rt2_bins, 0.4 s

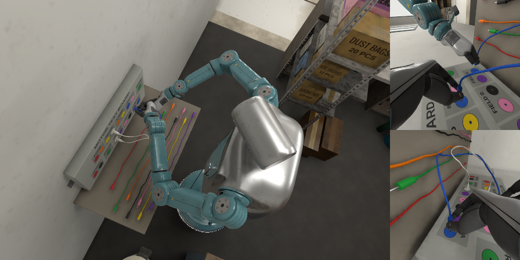R 569 -196 81, 79 0 -61, 0 100 0, 0, tips 15 36 124, 16 57 126, 6 45 63. L 567 -98 191, 79 0 -61, 0 100 0, 0, tips 15 -36 124, 16 -57 126, 7 -45 63. Base. Camera 224 421 1346, 3 -42 -91, -92 -37 14

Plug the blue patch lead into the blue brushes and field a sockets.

0 128 128 128 128 128 128 255 128 124 129 127 132 130 128 128 129 129 128 128 128 128 128 255 128 132 129 128 123 130 128 128 129 128 128 128
